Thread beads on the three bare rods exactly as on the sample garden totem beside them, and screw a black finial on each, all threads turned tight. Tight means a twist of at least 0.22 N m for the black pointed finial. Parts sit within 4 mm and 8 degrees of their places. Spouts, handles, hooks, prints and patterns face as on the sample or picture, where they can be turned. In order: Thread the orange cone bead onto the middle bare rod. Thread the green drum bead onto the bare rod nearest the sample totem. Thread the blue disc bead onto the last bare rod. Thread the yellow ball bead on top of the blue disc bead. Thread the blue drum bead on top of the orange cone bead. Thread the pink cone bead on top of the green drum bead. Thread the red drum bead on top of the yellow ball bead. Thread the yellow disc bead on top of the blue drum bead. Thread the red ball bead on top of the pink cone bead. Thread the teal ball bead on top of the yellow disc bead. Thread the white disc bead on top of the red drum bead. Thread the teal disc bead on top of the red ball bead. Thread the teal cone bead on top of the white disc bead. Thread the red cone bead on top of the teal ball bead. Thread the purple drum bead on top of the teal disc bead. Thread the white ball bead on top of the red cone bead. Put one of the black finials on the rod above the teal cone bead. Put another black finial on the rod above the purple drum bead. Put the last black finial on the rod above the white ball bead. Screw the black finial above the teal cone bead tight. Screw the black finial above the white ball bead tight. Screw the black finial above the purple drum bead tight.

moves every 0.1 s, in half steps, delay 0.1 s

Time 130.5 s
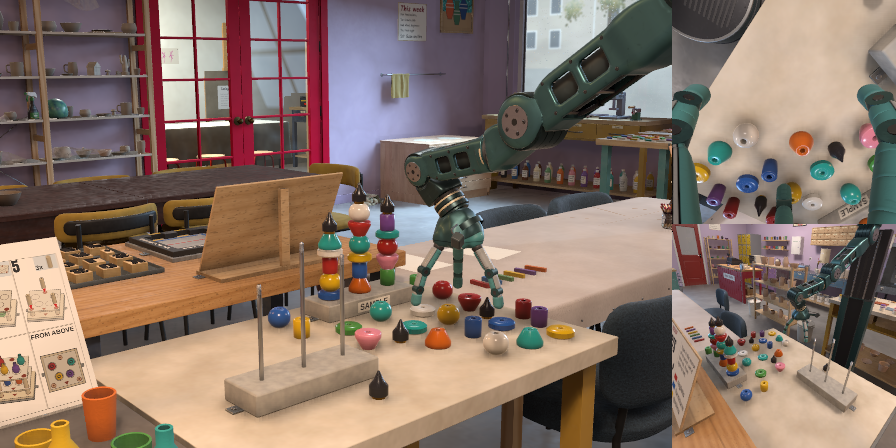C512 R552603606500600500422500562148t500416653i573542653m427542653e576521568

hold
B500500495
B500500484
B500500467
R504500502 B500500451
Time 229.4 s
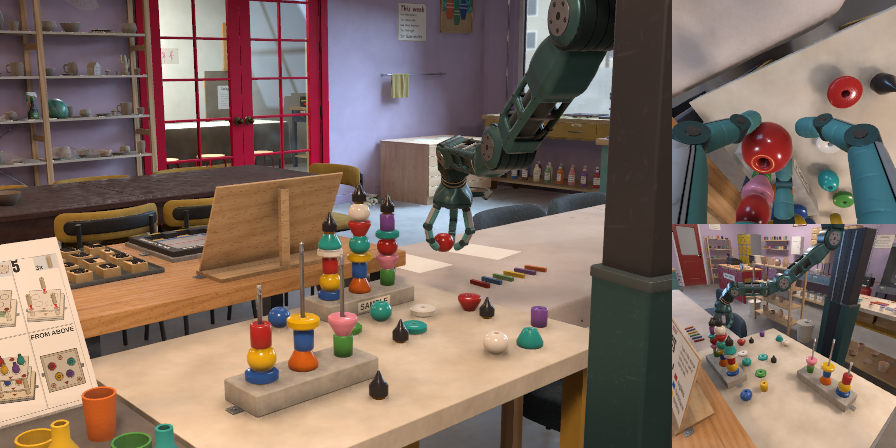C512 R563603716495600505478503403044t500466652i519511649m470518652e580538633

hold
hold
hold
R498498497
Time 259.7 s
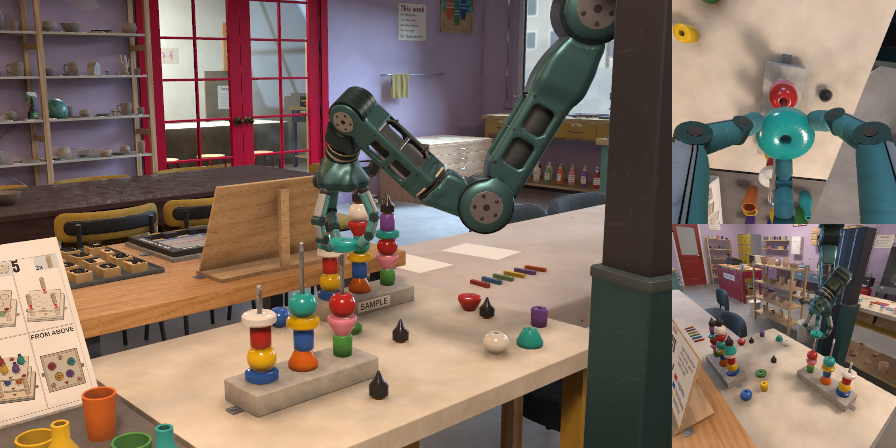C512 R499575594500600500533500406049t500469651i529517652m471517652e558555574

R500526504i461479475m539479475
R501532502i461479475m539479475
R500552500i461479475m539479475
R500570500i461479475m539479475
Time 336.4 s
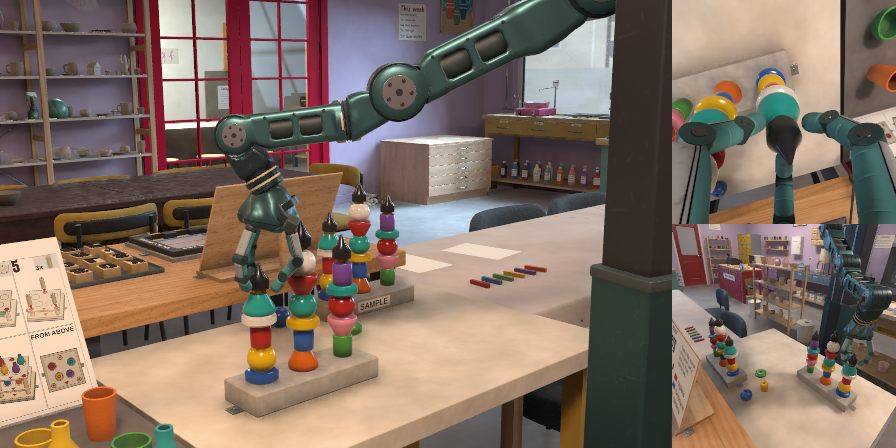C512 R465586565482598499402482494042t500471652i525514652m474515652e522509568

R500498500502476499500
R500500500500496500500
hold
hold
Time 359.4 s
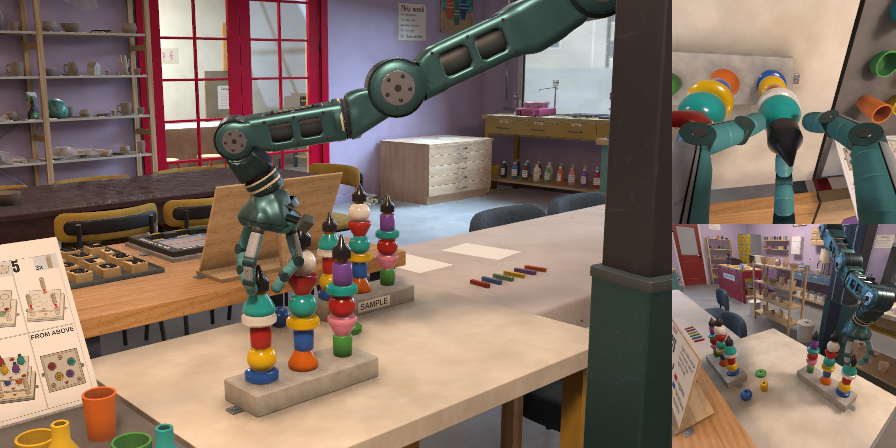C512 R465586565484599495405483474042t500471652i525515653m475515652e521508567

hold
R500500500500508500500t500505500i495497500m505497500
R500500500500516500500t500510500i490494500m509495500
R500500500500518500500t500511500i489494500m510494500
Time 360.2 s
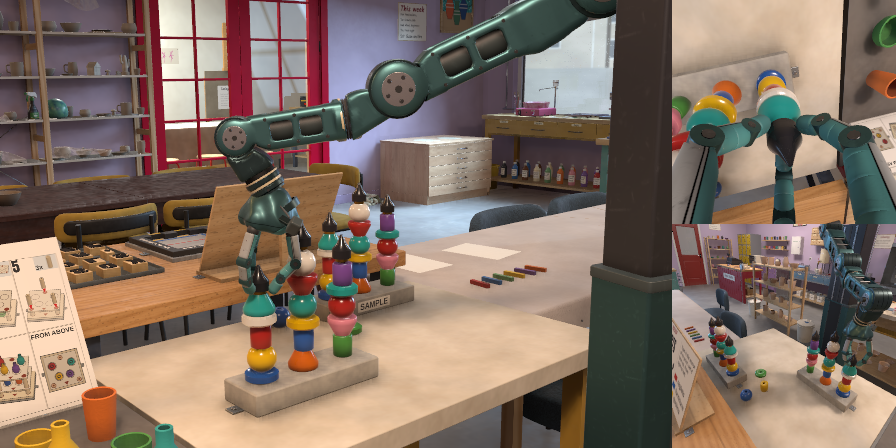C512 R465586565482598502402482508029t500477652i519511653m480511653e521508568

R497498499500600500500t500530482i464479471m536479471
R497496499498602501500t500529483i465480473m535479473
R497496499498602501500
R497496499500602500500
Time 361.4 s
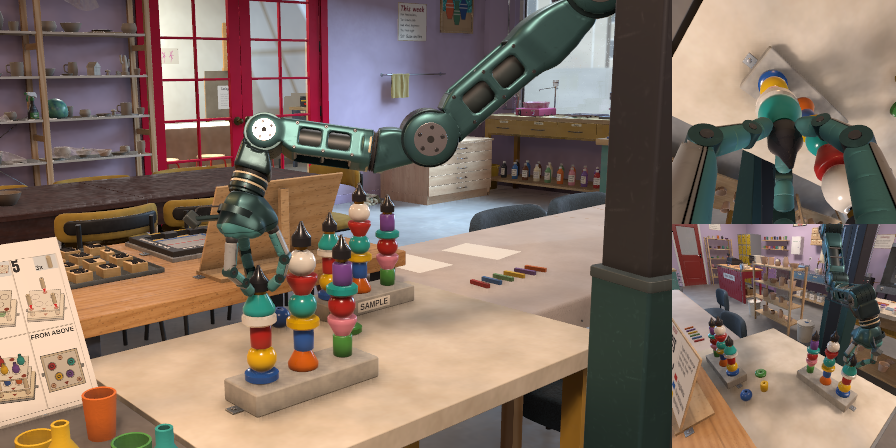C512 R465587565512598512566483573026t500479650i518511651m480511652e535528571

R499498503500598500500
R502498496500564500500t500526485i469482475m539477469
Rt500524486i467482474m540477467
R502498496502508499500
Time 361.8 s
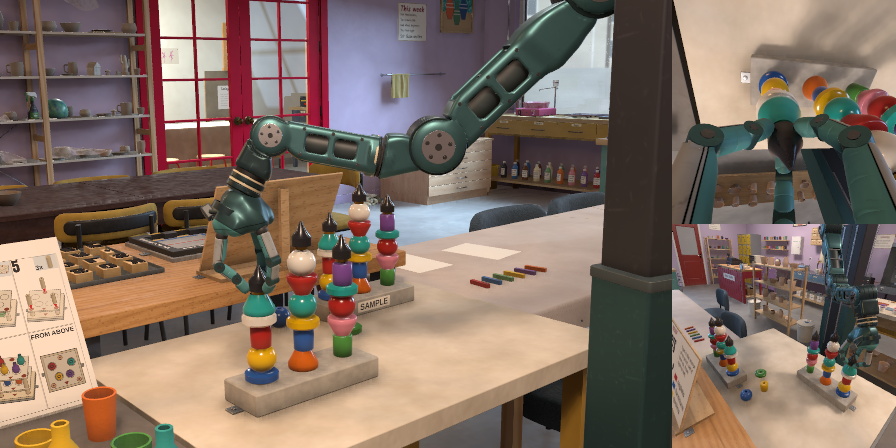C512 R464587565516599504595484528026t500480650i517510651m479512653e538531570

hold
Ri466482473m539477468
Rt500519491i472485482m531482479
R503498498500498500500t500507497i490495495m512493494
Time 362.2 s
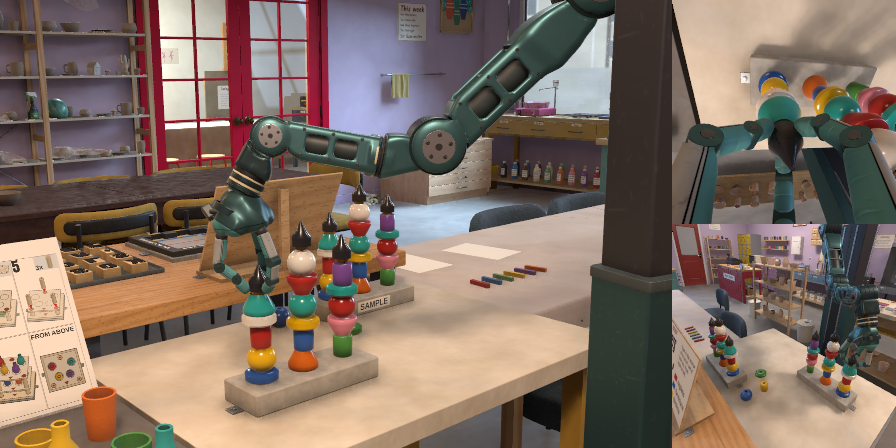C512 R464587565516599505595483528026t500480650i518510651m479512652e538531569

R503498498500490500500t500499500i500500501m499500500
R503498498502484499500t500499500i501500500
R503500498501474497500t500499500i501500500m498501500
R503500498499440498500t500499500i501501499m498501500
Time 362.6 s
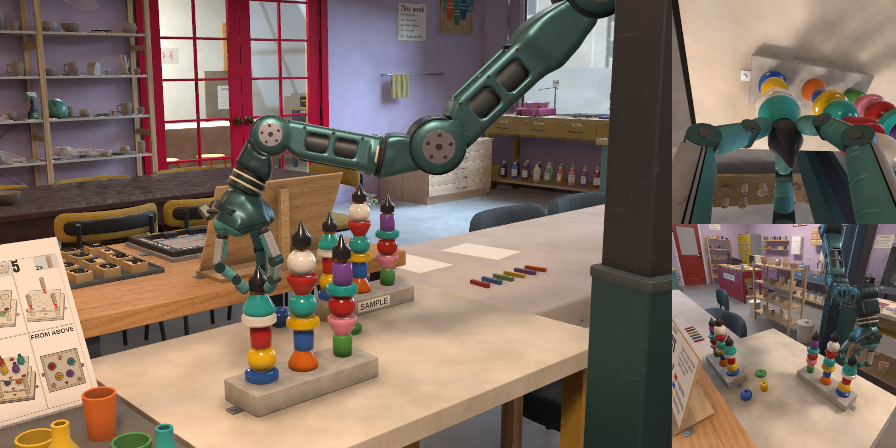C512 R464586565516599507591483538031t500478651i520512652m478513653e538531570

R503500498500406500500t500494500i505503499m495503500
R502500499500390500500t500486501i511507500m491505500
R503500501500386500500t500485501
R500498500500384500500t500492502i507504501
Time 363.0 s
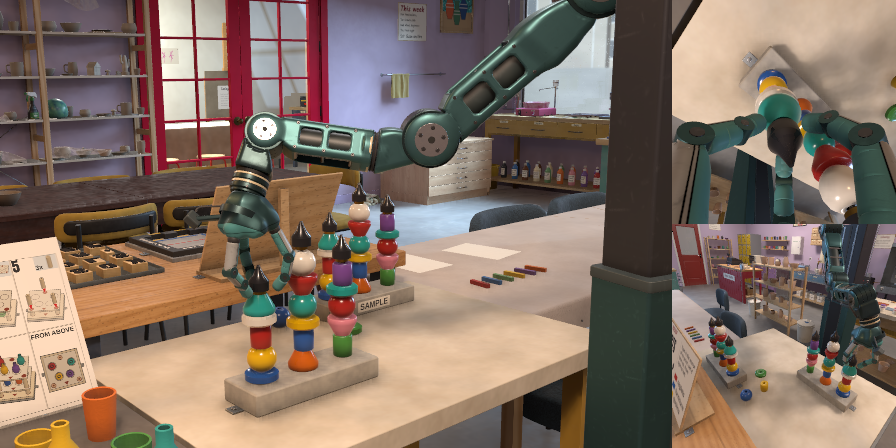C512 R465586565508598516547482587047t500468651i527516652m472516653e535528571

R502500499500384500500
R503500501499386498500
R501500502499386498500t500501500
R501498502500384500500
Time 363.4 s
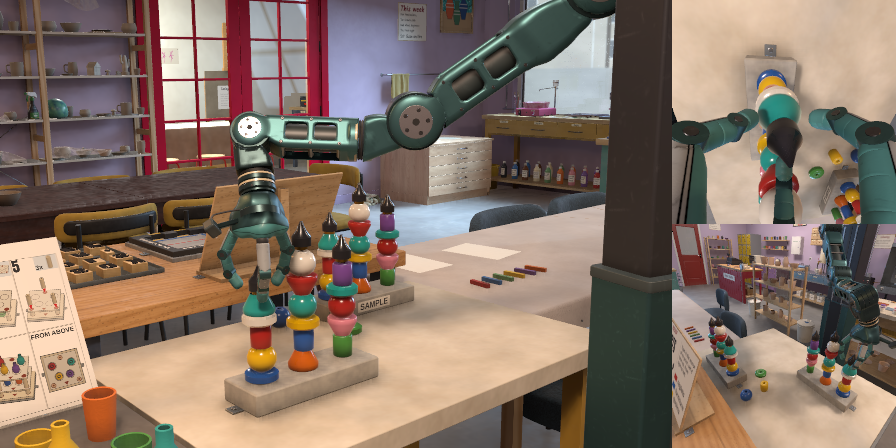C512 R465586565494598517465482592056t500463653i532518653m468518653e529521572

R503498501500384500500
R503500501500386500500
R500498500499386498500
R501500502499386498500
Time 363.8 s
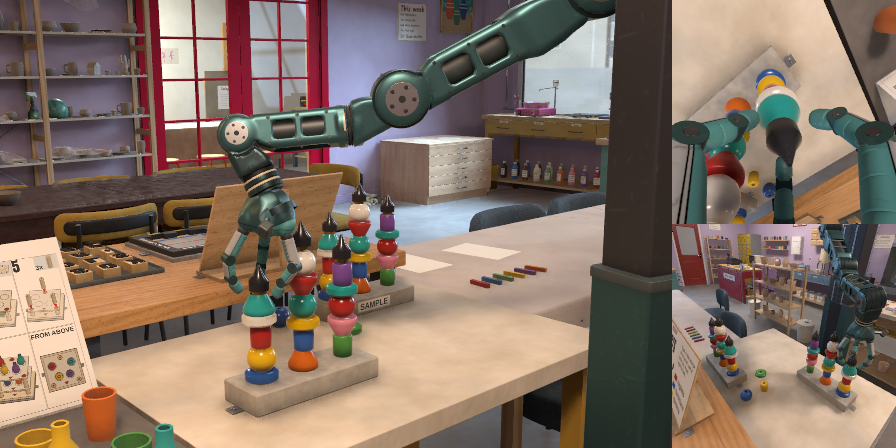C512 R465587565483598506408482534056t500464653i532518653m468518653e523512570

R501498502500390500500
R501496502500416500500
R499490503500442500500
R497486502498446501500
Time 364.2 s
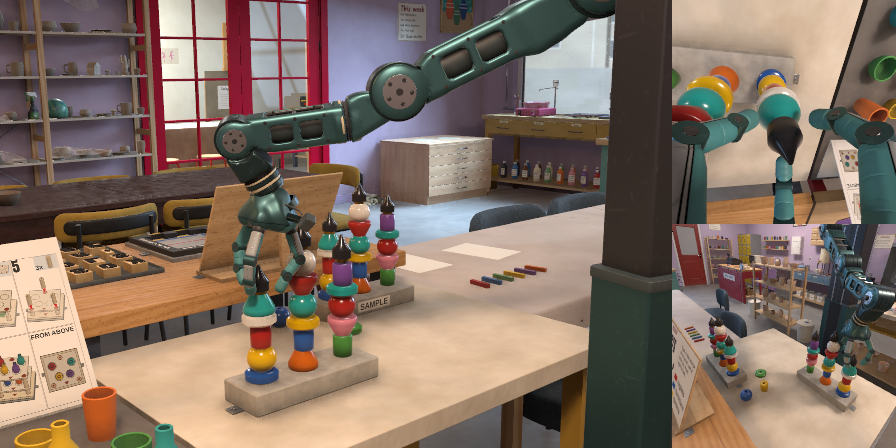C512 R465586565484598494407482467056t500464653i532518653m468518653e522509567

R495484503497436499500
R493480504497428499500
R492472509497426499500
R490464506501430502500t500498500
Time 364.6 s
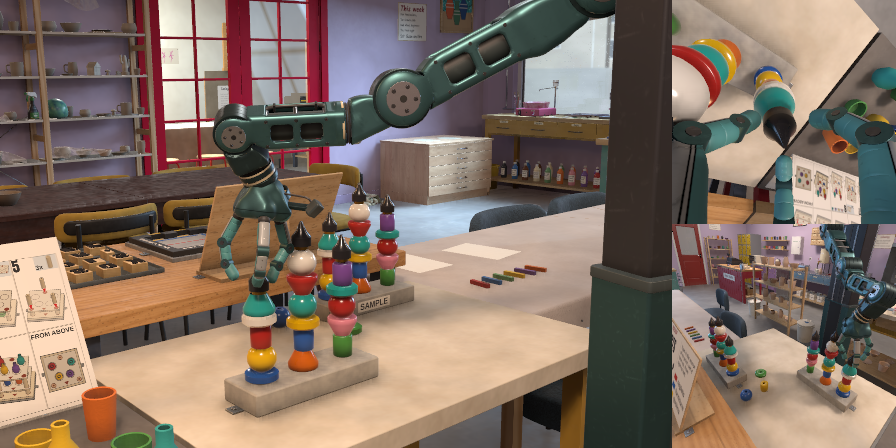C512 R464582565489598485433482428056t500465653i532518653m468518653e523512566

R488458500505436504500
R503466494504448502500
R518478495502462499500
R517492497500480500500
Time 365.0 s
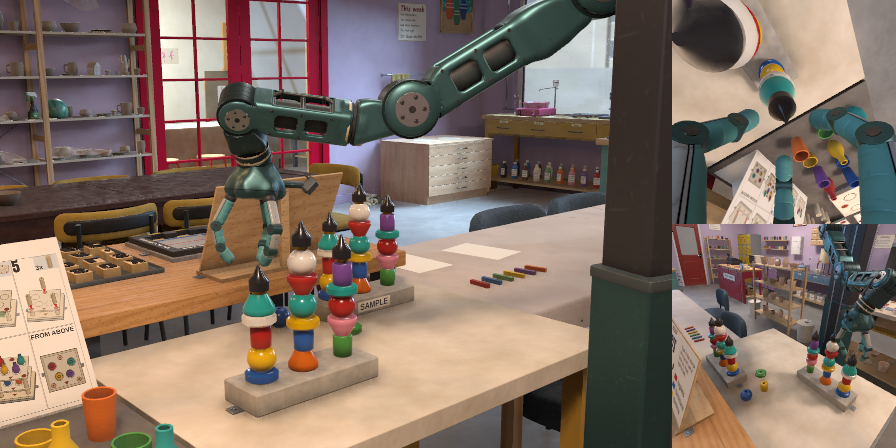C512 R463574565495598483470483406056t500464653i532518653m468518653e526516565

R507498500
hold
hold
B499500500
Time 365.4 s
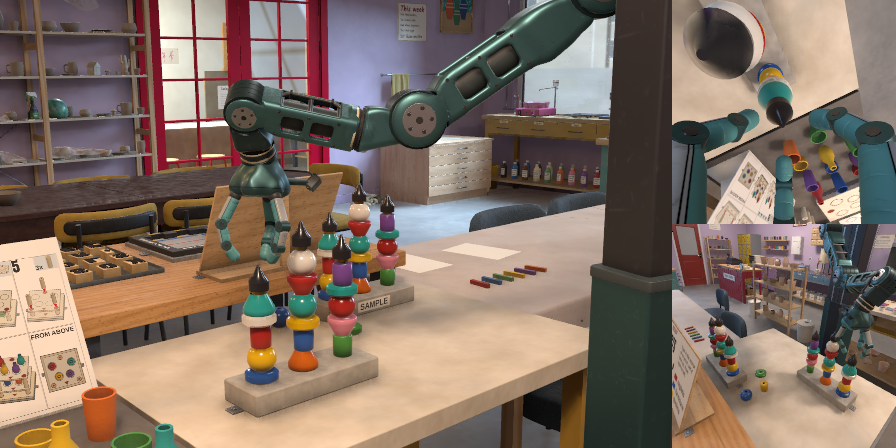C512 R465574565495598483475482405056t500464653i532518653m468518653e529520565

B492500500
B479500500
B464500500
R506496490 B452500499
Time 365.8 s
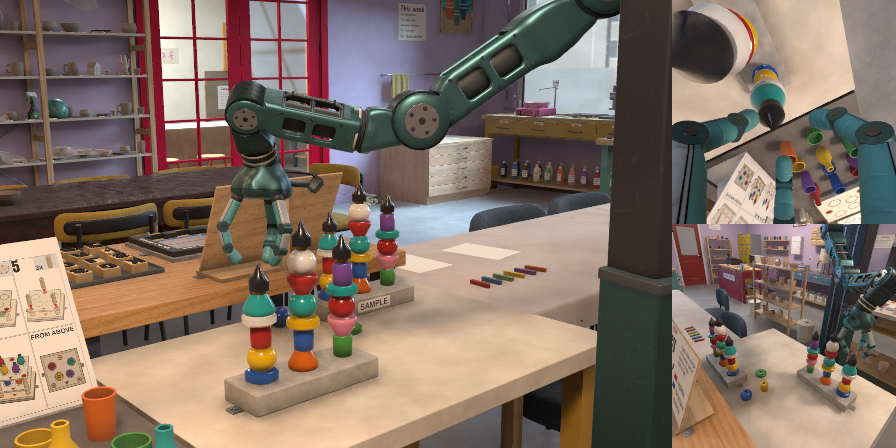C512 R467574561496598482475482405056t500464653i532518653m468518653e530520561

B443500499
B441500499
B443500499
B450500499
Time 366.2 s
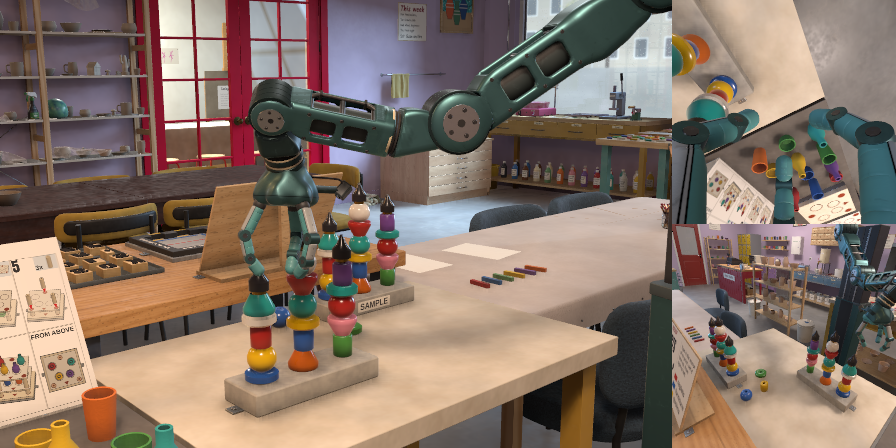C512 R479573538495598483475482405056t500464653i532518653m468518653e541520541

B460500500
B475500500
B490500500
hold
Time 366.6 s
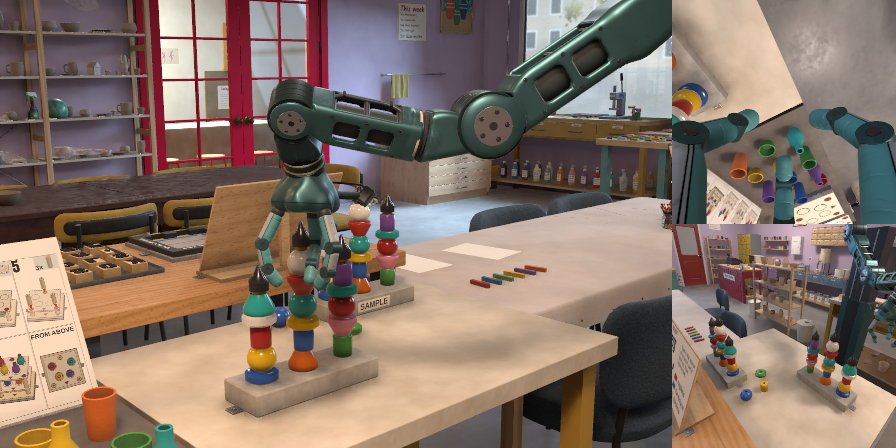C512 R486573525495598483475483405056t500464653i532518653m468518653e549520526

hold
hold
hold
hold
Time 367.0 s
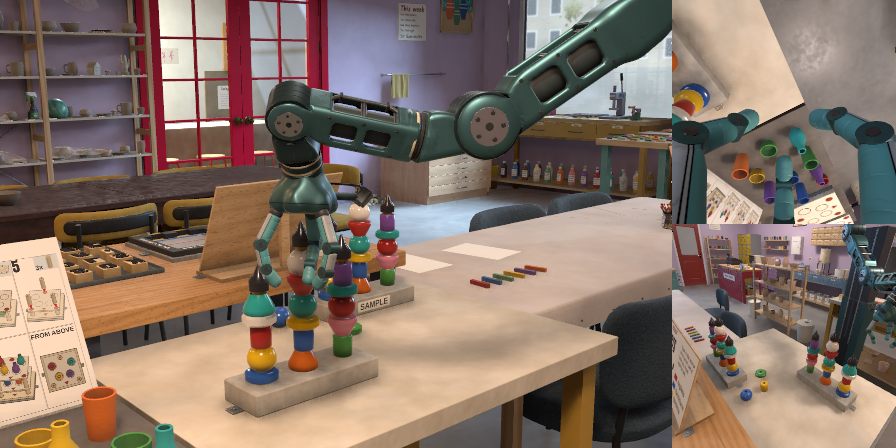C512 R485574527495598483475482405056t500464653i532518653m468518653e549520526

R498484508500492500500t500503500i497498500m503498500
R491470528500482500500t500504499i495497499m506497499
R483460556498474501500t500515495i482490493m518489493
R483456574497468499500t500502499i497498499m503498499
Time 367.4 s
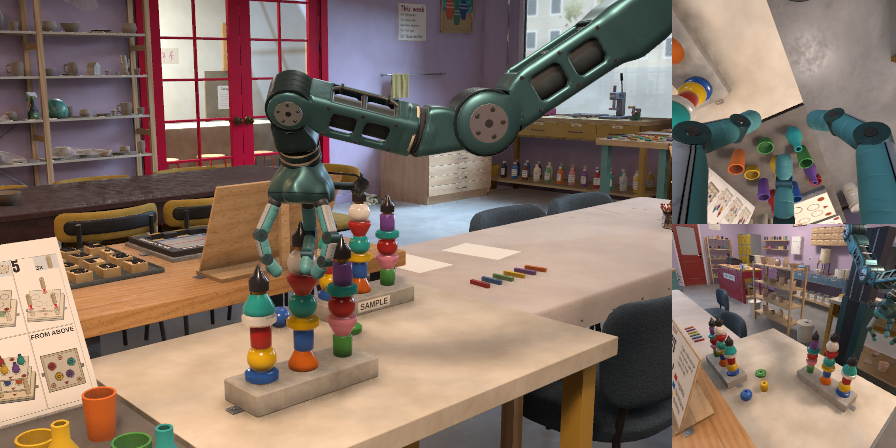C512 R484570530497598483483482403049t500467652i528516652m472516652e548519527

R482452586497464499500t500510498i488493496m512493496
R483452591497462499500t500494503i508504504m492505504
R485456591497462499500i507504503m493504503
R488460592497462499500m491505503
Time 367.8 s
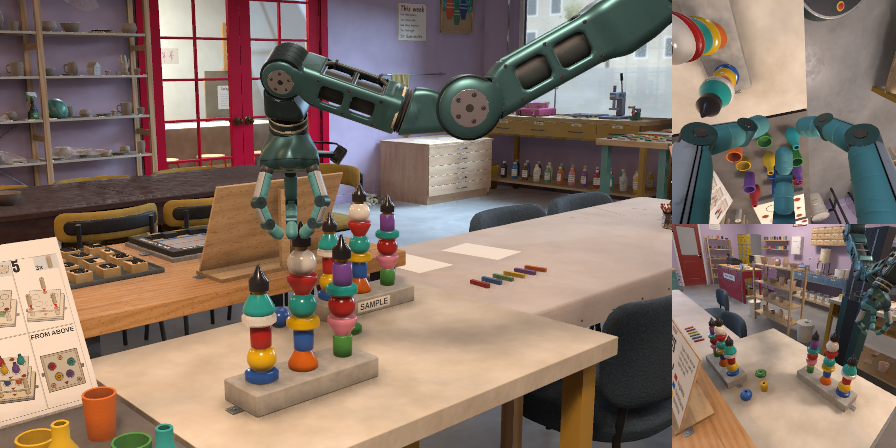C512 R480560548503598480509480403035t500472651i522512651m478512651e545514536

R493464592497462499500
R499466591496462500500
R507476581497462502500
R511488572498462501500
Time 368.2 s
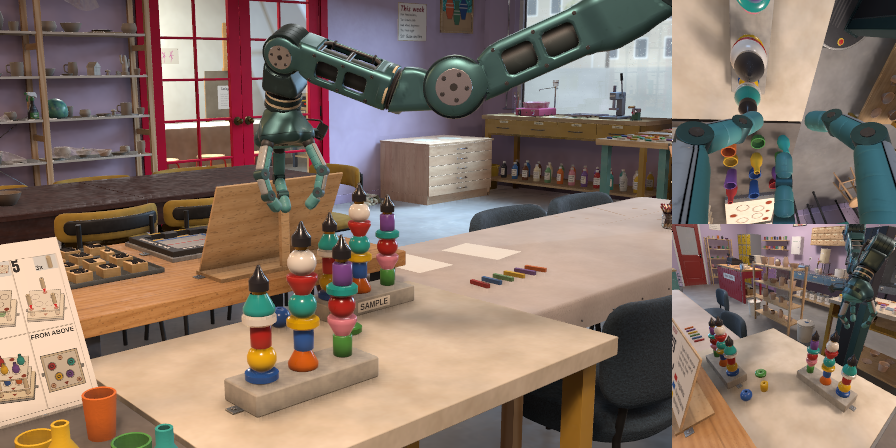C512 R479552568509597479536477410047t500468653i528516653m472516653e543507548

R513512555498462501500
R510538538497464499500
R509564520499464498500
R505576509499466498500
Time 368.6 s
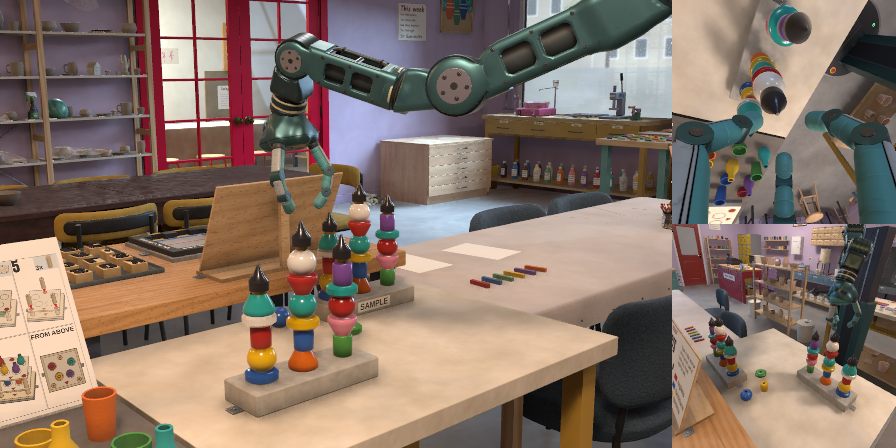C512 R482557579515597480560475424048t500468653i528516653m472516653e545507556

R505570501499472498500
R503552498500480500500
R501530497
R502510499501496502500
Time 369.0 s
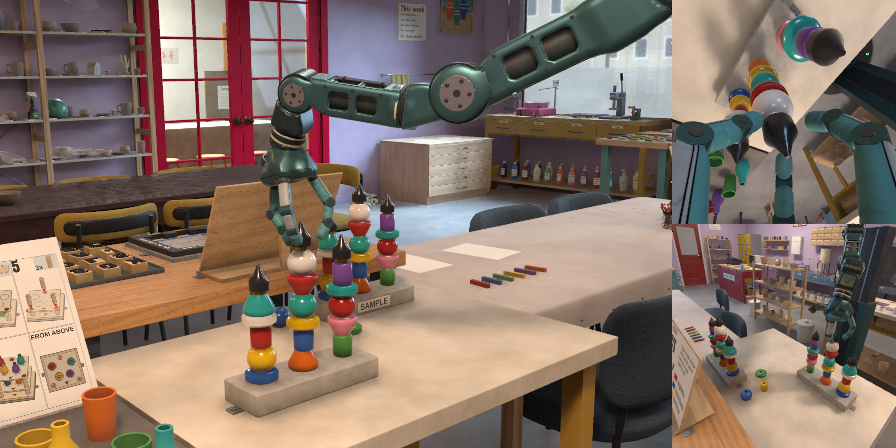C512 R482570579520597483573474437048t500468653i528516653m472516653e546510556

R500500500
hold
hold
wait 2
R498500504500508500500t500506500i495497500m505497500
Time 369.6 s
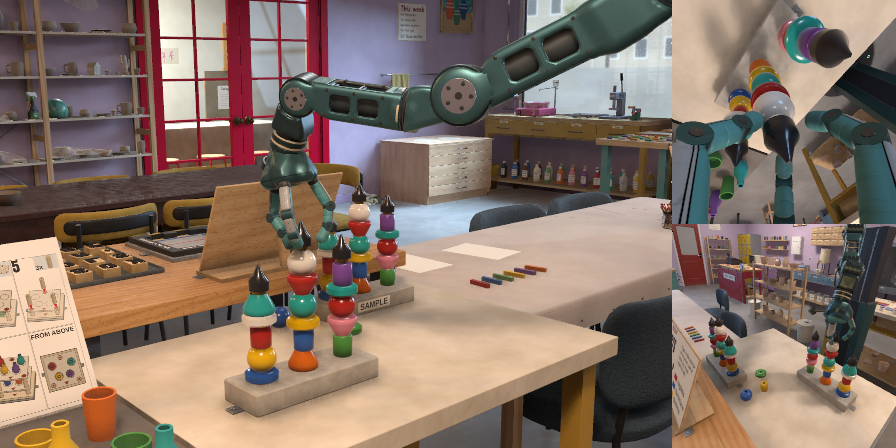C512 R482571579519597484573475437048t500468653i528516653m472516653e547511556

R497500506497516499500t500512500i490494500m510494500
R497498506500520500500t500512500i489494500m511494500
R499498503500524500500t500504500i489494500m511494500
R503500501500554500500t500506497i493496496m507496496
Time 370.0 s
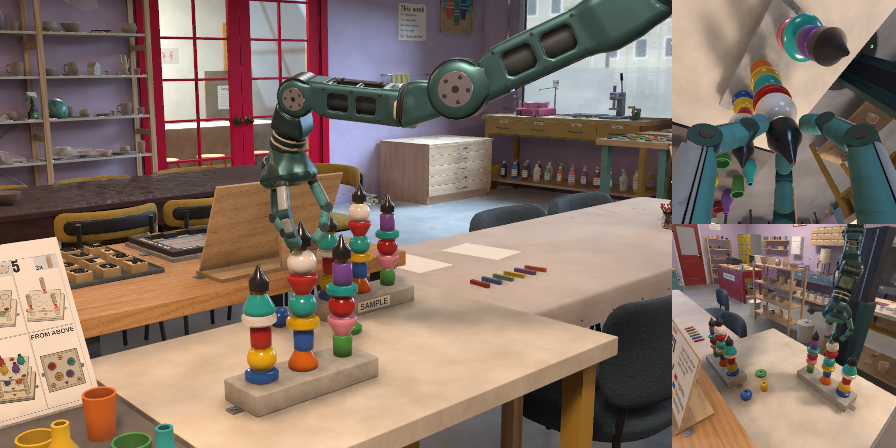C512 R482571580518597481567474430031t500476653i521512653m479512653e546508557

R505500501500588500500t500519490i478487486m521488486
R504502500500604500500t500530482i466480473m533481473
R504500500499608498500t500532481i464479471m536479471
R506498499499608498500
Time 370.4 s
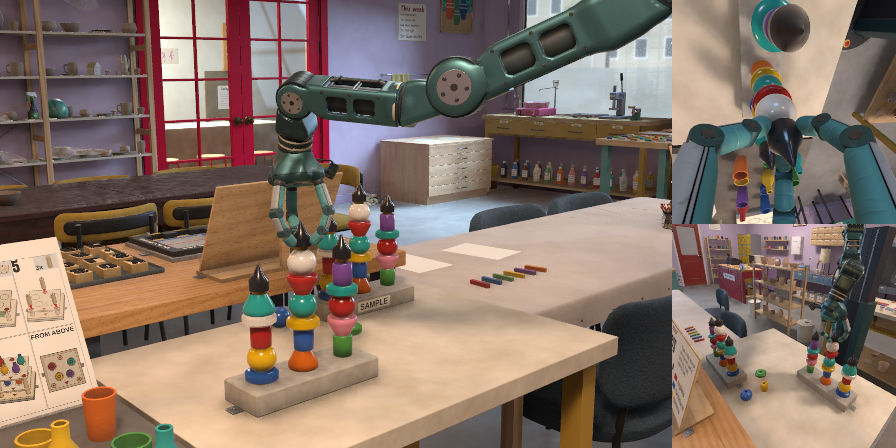C512 R482571580505597474520474406027t500478652i519511652m481511652e545507557

R505498497500608500500t500530482
R505498497500608500500t500528484i467481474m533481475
R504496495499606498500t500522489i473484482m527484482
R502496496497606499500t500521490i474485483m526485483
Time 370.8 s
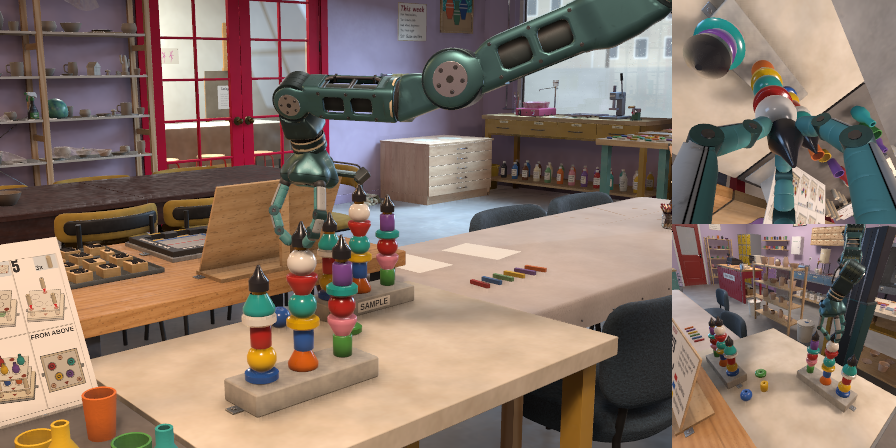C512 R482571580485597479446474420026t500478651i519511652m481511652e544504557

R501498495498606501500
R501498495500606500500
R501498495500600500500t500523488i473484481m527484481
R501498497500564500500t500522489i474485483m526485483
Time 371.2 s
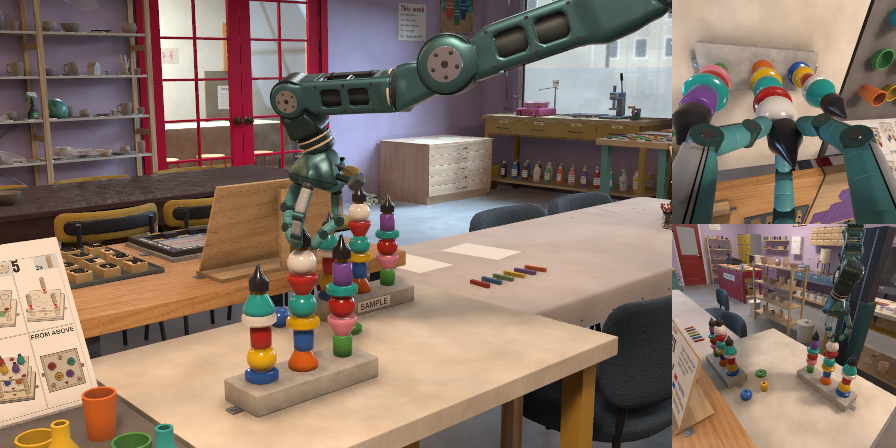C512 R482571580475597495405474482027t500478652i519511652m481511652e542498558

R502498499498524501500t500524487i471483479m529483479
Rt500527485i468481476m532481476
Rt500530482i465479471m535479471
R502498499500496500500t500523488i472483481m528483481
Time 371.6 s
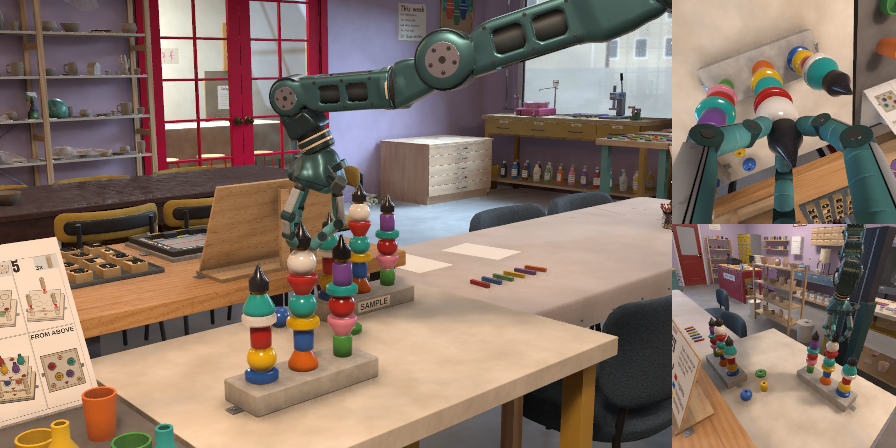C512 R482571580475597503404474511027t500478652i519511652m481511652e542497559

R502496499500490500500t500508497i490494495m511494495
R500496500501484502500t500499500i501500500m499500500
R500498500501478502500t500498500
R500498500501470502500t500498500i501501500m499501500
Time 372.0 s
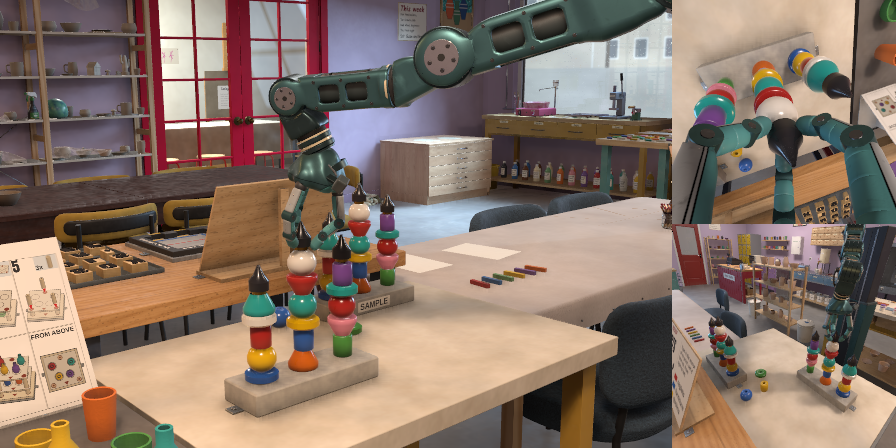C512 R482571580475597501403475505029t500477652i520511652m480511652e541497559

R499498503499442503500t500498500i501501500m499501500
R498500504500412500500t500496500i503502500m498501500
R498502504500396500500m498501499
R498500504500392500500t500499500i503502500m498501499
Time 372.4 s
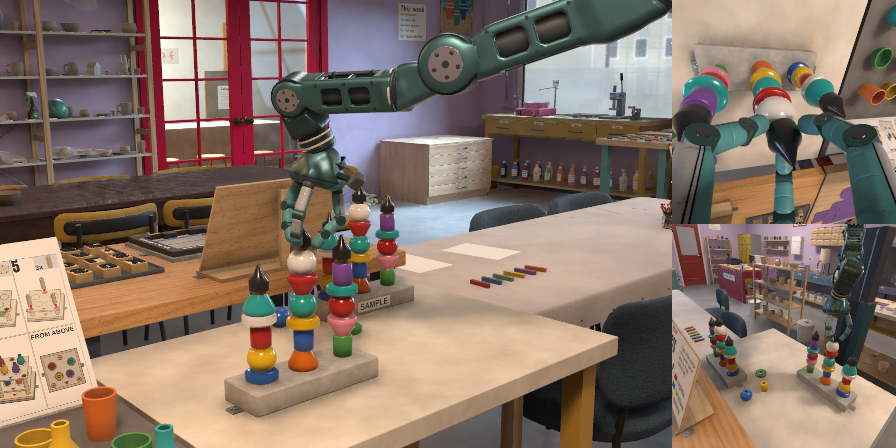C512 R482571580476596490410474466035t500474652i522512652m478513653e542499558

R499500503501394502500t500499500m498501500
R498500501501394502500
R498500501500394500500
R497500502502394499500
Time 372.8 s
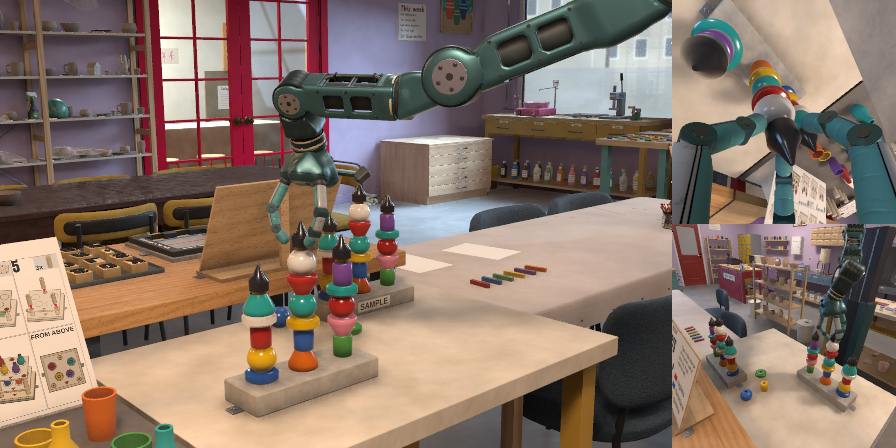C512 R482571580489596475461473412040t500472652i524514652m476514652e544504557

R496500500501394502500i501500500
R495500499501394502500
R497500499500394500500
R497500499500400500500
